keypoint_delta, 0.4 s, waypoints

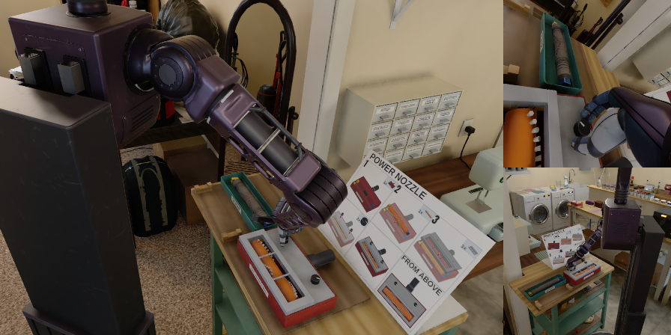R 128 784 814, 0 100 0, 28 0 96, 30, tips 13 18 104, 20 61 105, 5 60 105, -8 34 51, -18 34 45. Base. Camera 854, 2 56 83, 100 -4 0

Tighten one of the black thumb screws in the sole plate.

R501499500546499505451499495t500501500i500500500m500501500r500500503l500499503 B500500500
